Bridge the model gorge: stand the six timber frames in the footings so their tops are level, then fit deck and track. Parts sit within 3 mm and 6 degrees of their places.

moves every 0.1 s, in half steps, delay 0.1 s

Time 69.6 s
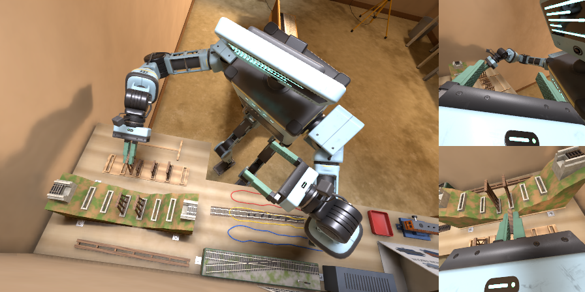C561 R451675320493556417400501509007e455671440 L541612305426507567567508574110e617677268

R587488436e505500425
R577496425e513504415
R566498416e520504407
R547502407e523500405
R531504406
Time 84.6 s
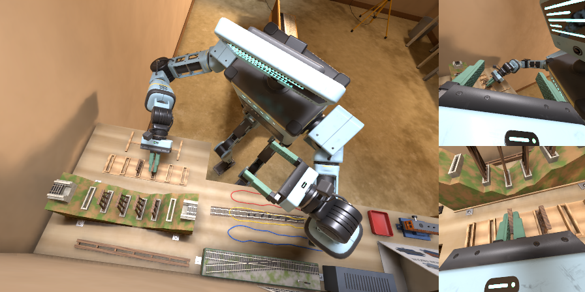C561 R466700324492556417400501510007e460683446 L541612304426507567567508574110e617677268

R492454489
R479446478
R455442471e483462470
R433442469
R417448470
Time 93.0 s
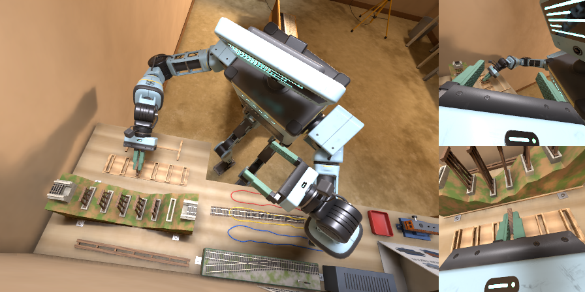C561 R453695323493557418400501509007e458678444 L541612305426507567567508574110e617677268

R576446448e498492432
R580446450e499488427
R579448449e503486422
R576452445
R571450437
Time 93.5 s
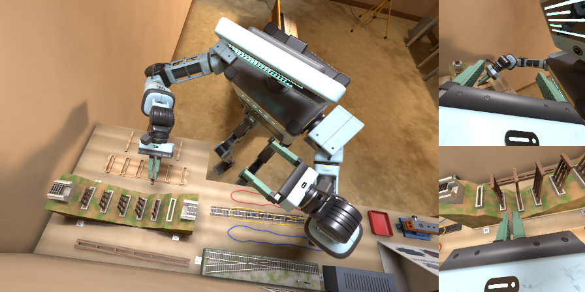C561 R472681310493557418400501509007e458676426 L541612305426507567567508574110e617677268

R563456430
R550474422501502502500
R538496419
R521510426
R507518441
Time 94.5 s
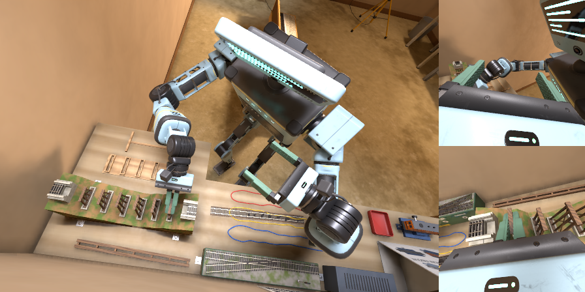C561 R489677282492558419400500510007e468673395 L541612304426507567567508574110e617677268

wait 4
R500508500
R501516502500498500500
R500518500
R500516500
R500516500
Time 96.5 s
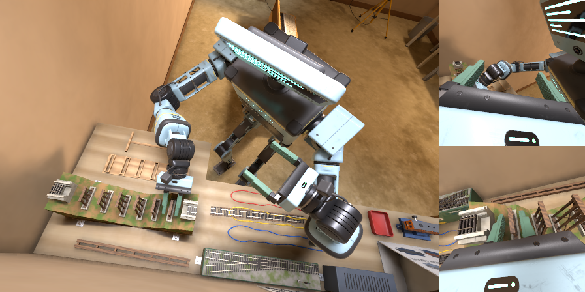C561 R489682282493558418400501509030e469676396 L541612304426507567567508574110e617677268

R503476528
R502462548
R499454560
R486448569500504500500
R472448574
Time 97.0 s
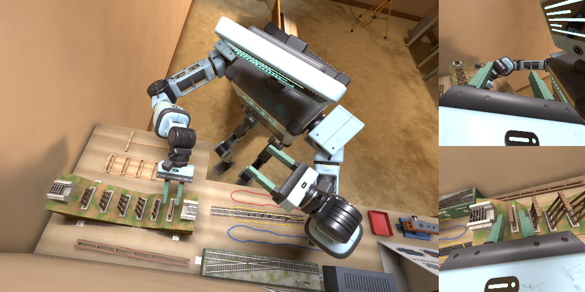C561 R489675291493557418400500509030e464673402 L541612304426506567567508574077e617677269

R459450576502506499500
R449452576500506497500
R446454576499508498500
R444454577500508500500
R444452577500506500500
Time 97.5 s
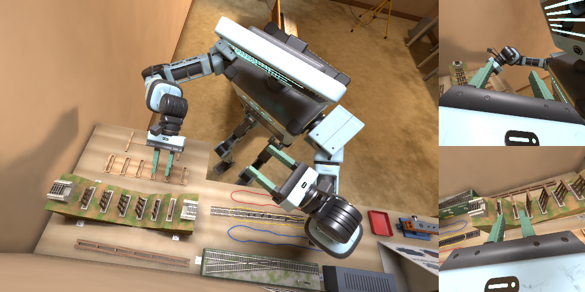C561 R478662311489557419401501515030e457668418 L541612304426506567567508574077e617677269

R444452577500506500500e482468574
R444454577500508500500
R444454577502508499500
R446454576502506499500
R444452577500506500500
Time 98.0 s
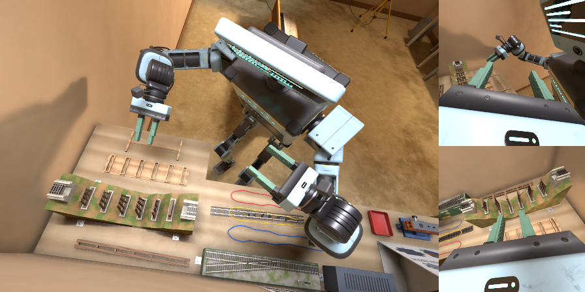C561 R462650332483557420402501521030e452661438 L541612304426507567567508574077e617677268

R445454578500508500500
R446454576500508500500
R448458572500506500500
R453462565500506500500
R464470550
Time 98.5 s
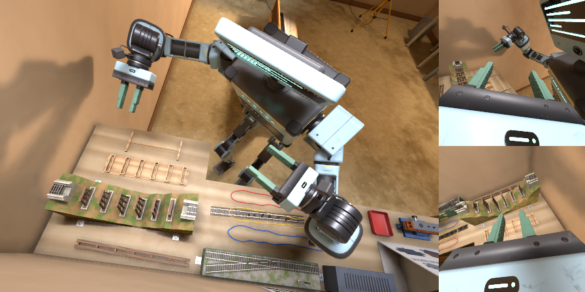C561 R447638352478557421404501527030e454655455 L541612304426506567567508574077e617677268

R476480532500504500500
R489490515
hold
hold
hold
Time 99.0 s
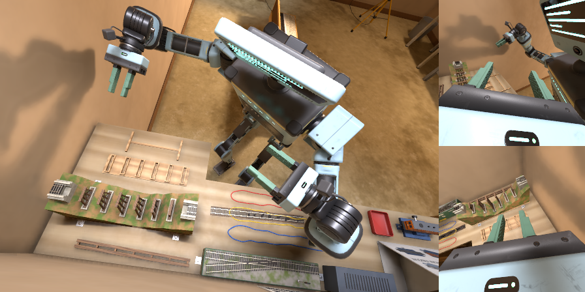C561 R442633359476557422405501530030e455652461 L541612304426507567567508574077e617677268

hold
L496500501
L491500504502502499500
L485498506503502498500e493492497
L479498508505502497500e493488497
L471498508504502495500e488486497
L464500511505504494500e482484496
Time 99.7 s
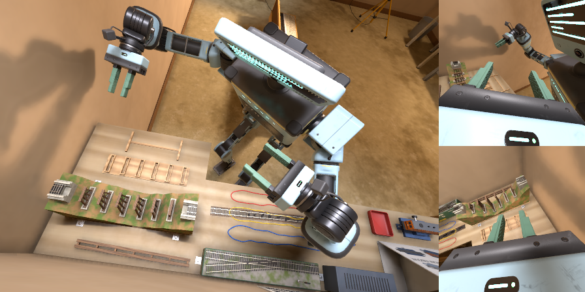C561 R442633359476557422405501530030e455652461 L538611306427506568568505573077e615676268

L459502515507504493500e482482496
L454504515506504491500e479478495
L448504517506502491500e479474495
L442508519506502488500e477472495
L438512520506500488500e475470496
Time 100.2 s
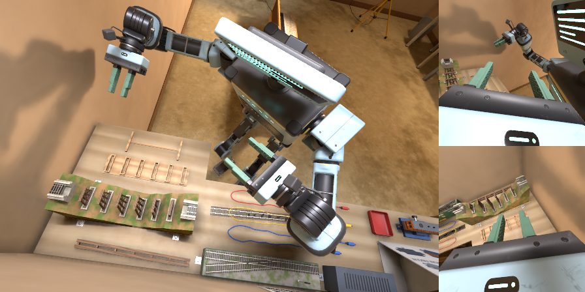C561 R442633359476557422405501530030e455652461 L526612309430508571571496570077e610670267

L434516520505498487500e473468497
L432522522504498485500e473462497
L428528520503496483500e476460497
L427534515501494484500e479458498
L428538512500492483500e476458500
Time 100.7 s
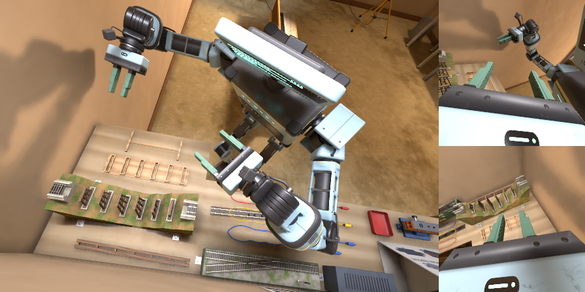C561 R442633359476557422405501530030e455652461 L508617315431514571569483571077e602661266

L427544508498490484500e478456501
L430548501496486483500e481452501
L434552493496484483500e482454503
R500500500 L436556487494484485500e483452504
L441556476491482487500e486452505
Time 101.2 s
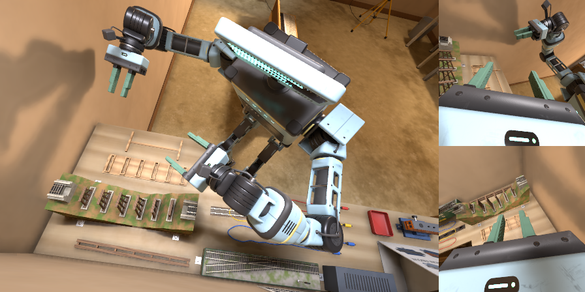C561 R442633359476557422405501530030e455652461 L489629316427526563558475577077e596649266

L446554465488480487500e489454505
Re500498503 L451552456487478489500e487454509
L457548450487478489500e493452507
Re501496502 L464544442487478492500e494452509
L470540438485478493500e494456509
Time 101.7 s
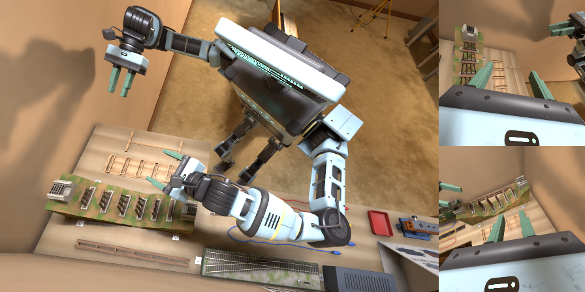C561 R442633359476557422405501530030e455652461 L475643306421540546540477589077e592637268

L476534436484480494500e497458510
L482526434485480496500e497460510
L487520433486482498500e499466508
L491514435486484498500e499470508
L493510441486484498500e497470510
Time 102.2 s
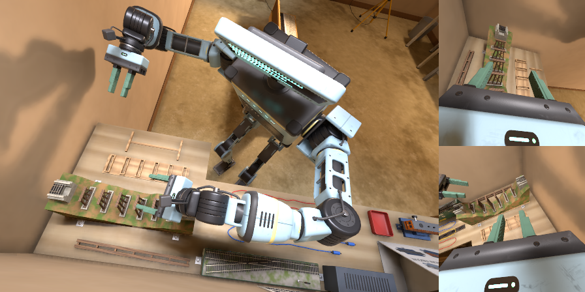C561 R442633359476557422405501530030e455652461 L469652289416549525522488597077e591626271

L496506446489486498500e499474508
L497502455490488500500e503476508
L500500463491490501500e501484504
L500500473493494500500e505488504
L500500480497496500500
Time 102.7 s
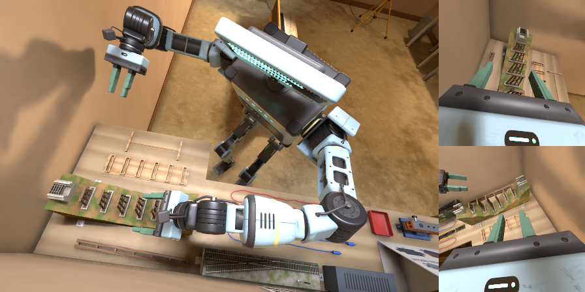C561 R442633359476557422405501530030e455652461 L468653275415551510511498599077e591620272

hold
L500502497
hold
hold
L493512490
L482526478
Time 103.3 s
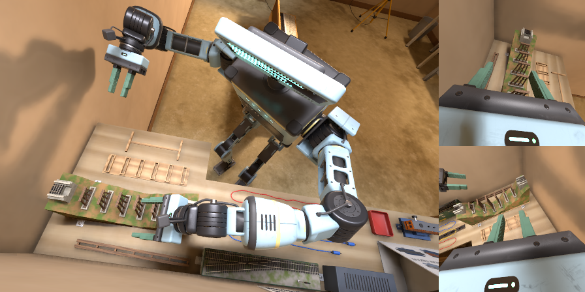C561 R442633359476557422405501530030e455652461 L468653273415551508509500600077e591620273

L470544465
L463554455498500501500
L468562459
L476560470
L488548484
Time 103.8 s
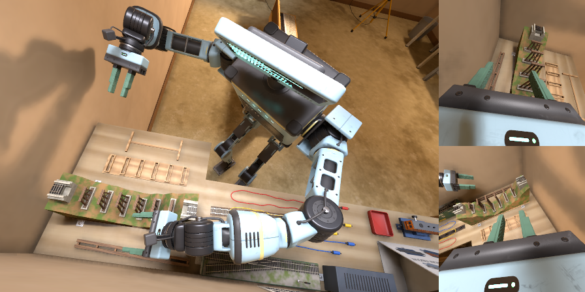C561 R442633359476557422405501530030e455652461 L461665264415552508509500600077e583633273

L497532495
L500516500
hold
hold
hold
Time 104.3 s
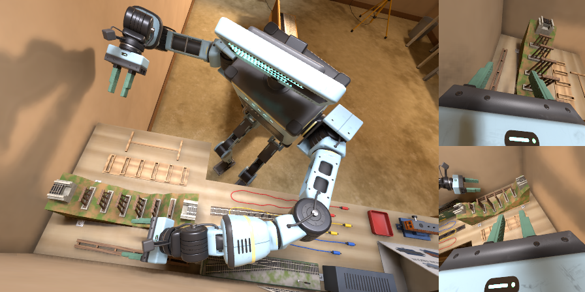C561 R442633359476557422405501530030e455652461 L459673262415551508509500600077e581638273

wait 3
L495514493500500497500
L491530487499500496500
L487546482500500493500
L486554480500500493500
L487558482501500494500
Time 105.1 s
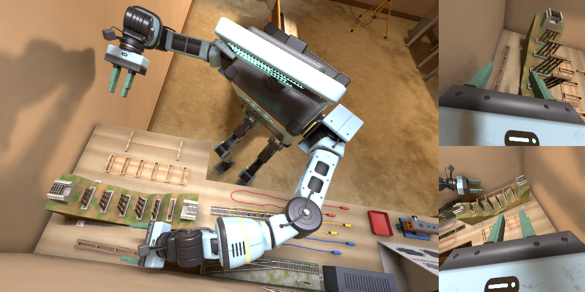C561 R442633359476557422405501530030e455652461 L457680258417555508509500600077e578642275

L491558487499500496500
L494558492
L498558497
L500558500
L500554500
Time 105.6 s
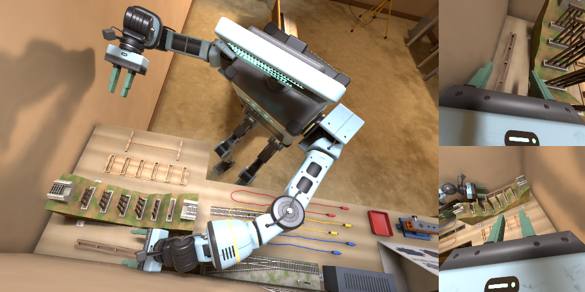C561 R442633359476557422405501530030e455652461 L456696256418557508509500600077e572653279

L499548498
L500538500
L500528500
L500522500
L500514500
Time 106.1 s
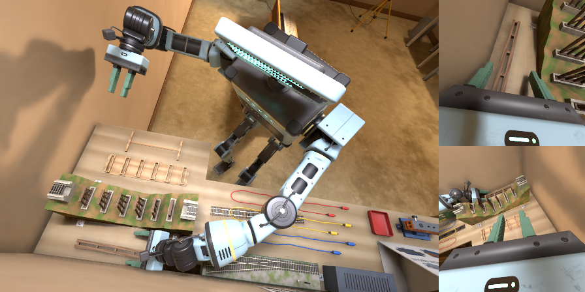C561 R442633359476557422405501530030e455652461 L456707256418557507509500600077e570660281

hold
hold
L500500500502500499460
L500500500502500499460
L500500500500500500460
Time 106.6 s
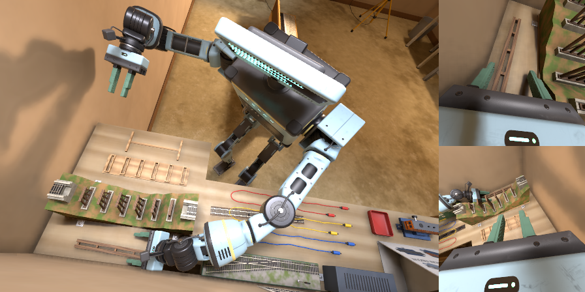C561 R442633359476557422405501530030e455652461 L456708256418557508509500600063e570661282

L500500500500500500460
L500500500500500500460
L500500500500500500473
L500500500
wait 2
L500482500
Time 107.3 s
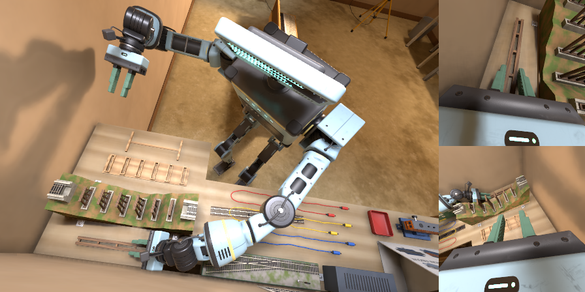C561 R442633359476557422405501530030e455652461 L456708256418557508509500600025e570661282

L500458500
L500428500
L500410500
L500394500e511432487
L502390499e510428493
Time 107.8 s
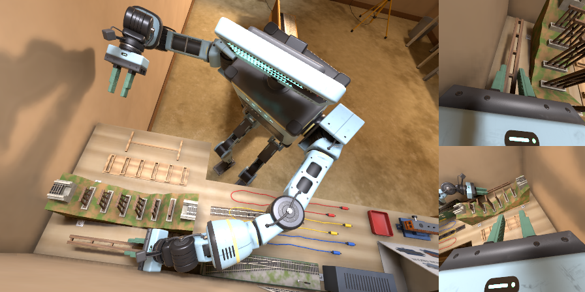C561 R442633359476557422405501530030e455652461 L456692256418557508509500600025e572653279

L500386500
L500392503
L498412511
L496434522
L493464552
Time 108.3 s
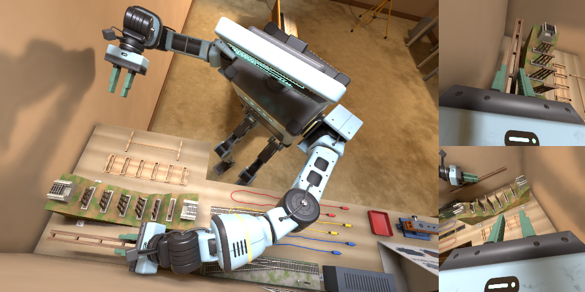C561 R442633359476557422405501530030e455652461 L455664257418557508509499600025e573636279

L488484580498500501500
L485496599
L485500606
L487506593
L490512569
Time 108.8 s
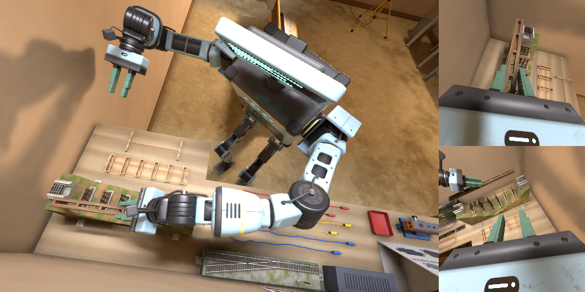C561 R442633359476557422405501530030e455652461 L452661281418557507509500600025e574626280

L494520539
L497522520e491494509
L499514506500502500500e496496505
Le497498502
hold
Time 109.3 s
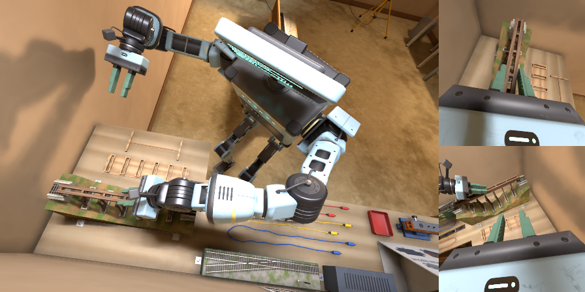C561 R442633359476557422405501530030e455652461 L450665288418557508510500600025e571622284

hold
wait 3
L500502503499500498500
L500506503
L498508501500498497500
L498510501499498496500
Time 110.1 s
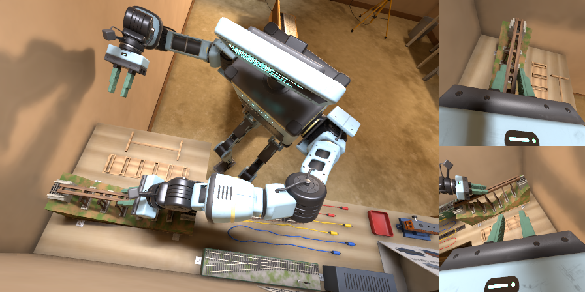C561 R442633359476557422405501530030e455652461 L450666289419558508510501600025e571621284

L498510501499500496500
L500512500499500496500
L500516500498500494500
L498514501498500494500
L498510501499500496500
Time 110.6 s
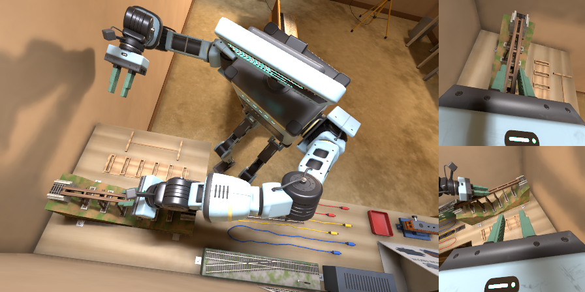C561 R442633359476557422405501530030e455652461 L450669289421561507510501600025e569622285

L497506500
L494504499
L494504499
L496506501501498504500
L498508501502498506500
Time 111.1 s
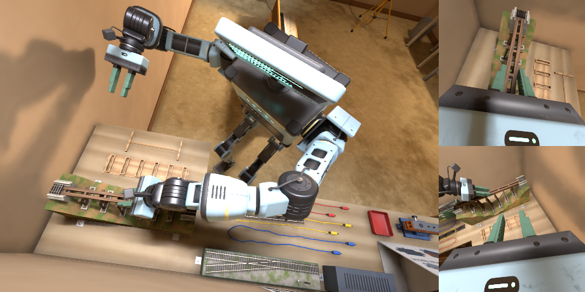C561 R442633359476557422405501530030e455652461 L449671289422562507510501600025e568624286

L499508498502500506500
L500508497499500506500
L502508499499500506500
L502508499501498504500
hold
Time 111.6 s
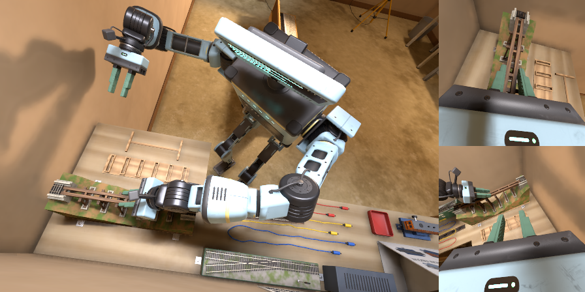C561 R442633359476557422405501530030e455652461 L449673289419558507510501600025e569625285

hold
L500502500
hold
L500502500500500500526
hold
hold
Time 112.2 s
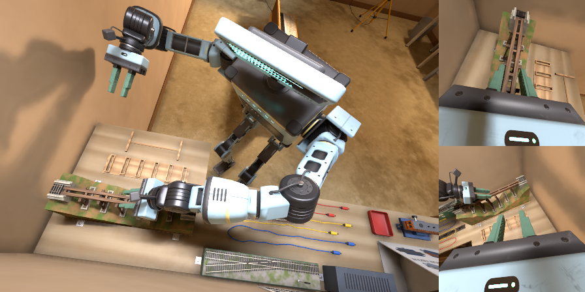C561 R442633359476557422405501530030e455652461 L449674289418557508510501600039e569625284

hold
hold
hold
L506484498
L515466497
L528444497
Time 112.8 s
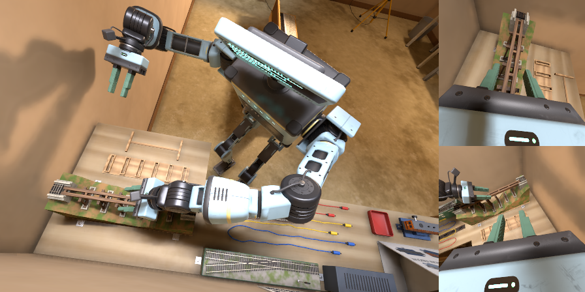C561 R442633359476557422405501530030e455652461 L450671289418557507510501600051e570624284

L539432496
L548428495
L551434493500500500507
L541450495
L528468497
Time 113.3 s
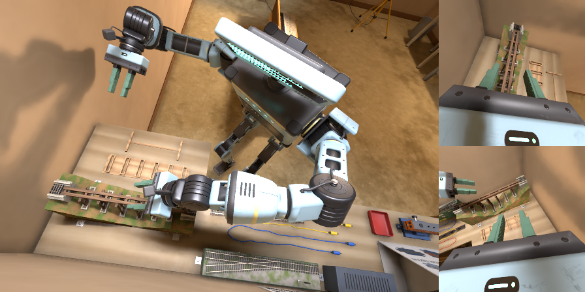C561 R442633359476557422405501530030e455652461 L462654288418557507509501600058e581613281

L514486500
hold
hold
L499500498
hold
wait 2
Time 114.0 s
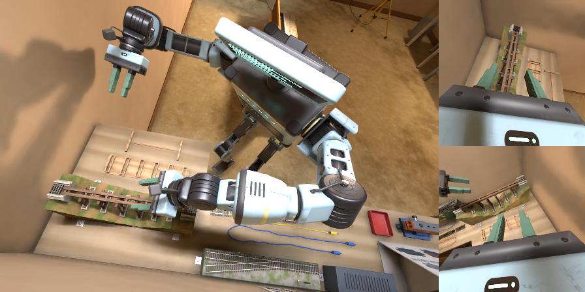C561 R442633359476557422405501530030e455652461 L464651287418557508510501600058e585610280

B499498504
B498492515
B497484530
B496476543
B495471552
B495470555
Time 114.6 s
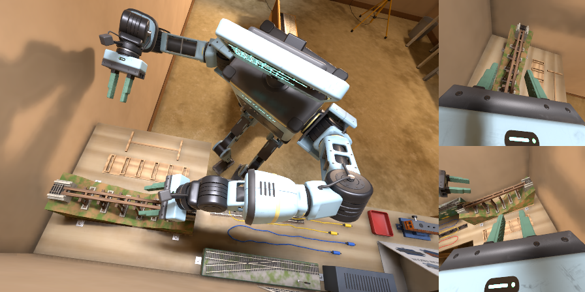C561 R443633353482557420403500522030e447652455 L471651283418557501502501600058e592610285

B495472552
B496477543
B497483531
B499492516
hold
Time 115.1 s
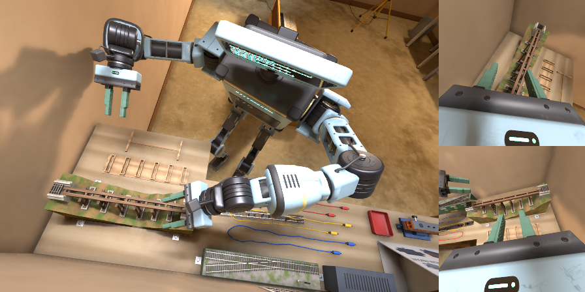C561 R445633339496557418400501505030e433652441 L485651275419557487484501599058e605610298

hold
hold
hold
hold
hold
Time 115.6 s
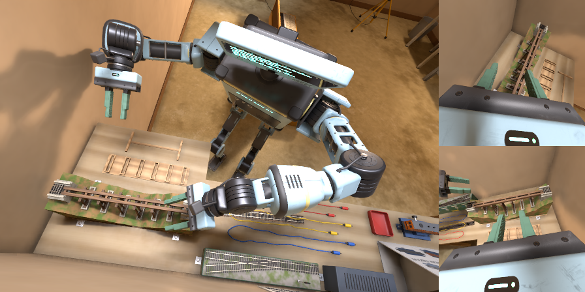C561 R446633338497557418400501504030e432652440 L486651274419557486484501599058e605610298

hold
L516506503
L536512506500502500500
L564518510501506502500
L584524513501506502500e587516482
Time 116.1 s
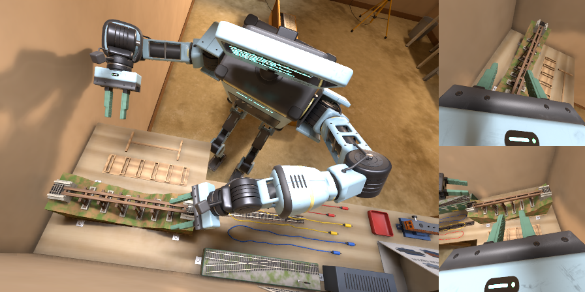C561 R446633338497557418400501504030e432652440 L491653275419557487485501599058e609609298

L596528515501508502500e603526483
L600530516501508502500e607544483
L603532517501508502500
L603532517501508502500
L603532517501510502500
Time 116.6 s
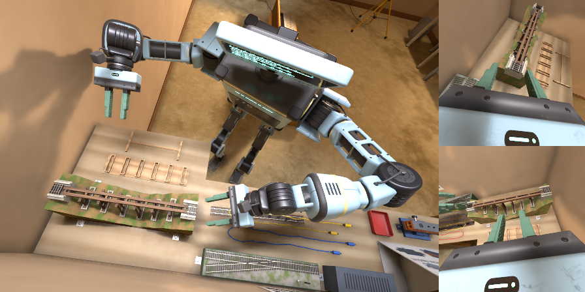C561 R446633338497557418400501504030e432652440 L518661280417555492491500600058e636617294

L603532517501510502500
L603532517501508502500
L603532517501508502500
L601532518501510502500
L600532516501510502500
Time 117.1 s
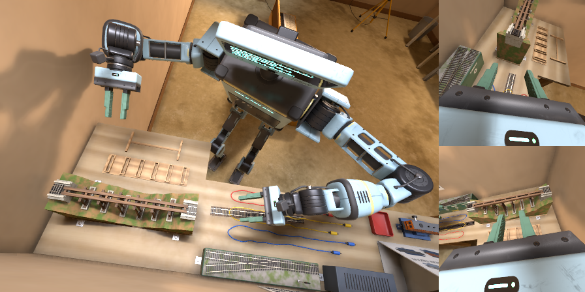C561 R446633338497557418400501504030e432652440 L545669284415553499498500600058e664631300

L602532515501508502500
L597532515501508502500
L580534513
L557536509500504500500
L530534506
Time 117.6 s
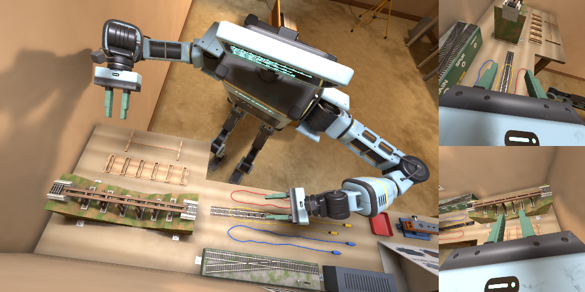C561 R446633338497557418400501504030e432652440 L569678288414551503504500600058e686645316

L511530502
L502518499
hold
hold
hold
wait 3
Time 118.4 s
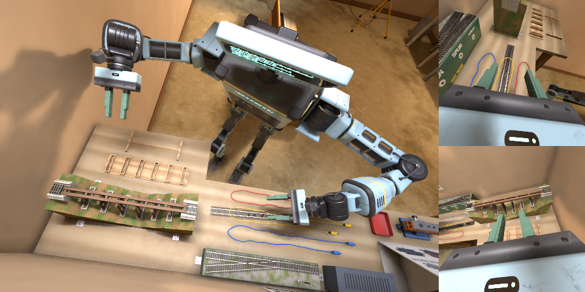C561 R446633338497557418400501504030e432652440 L572683289415552504505500600058e688646319

L497514499
L495532498500502496500
L492554495501502491500
L491572493500500489500
L491576493499500492500e476496471
L494570496499500492500
